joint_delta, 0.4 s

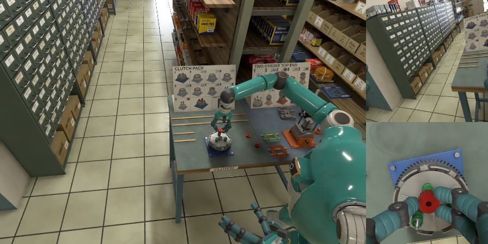R joints 99 59 -85 86 100 -83 -153, 530 -214 118, 1 -1 -100, -94 -34 0, 15, tips 0 -17 145, 12 15 146, -12 16 146. L joints -6 52 53 137 -76 53 -124, 360 335 337, 81 -58 -7, -56 -75 -36, 126, tips 0 75 145, 12 -74 147, -12 -74 147. Torso joints 477. Base. Camera 445 679 1011, 23 -68 -70, -93 -36 4

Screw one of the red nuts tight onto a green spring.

R492498499504492510503485t500507498i500495498m500494498 B500500500
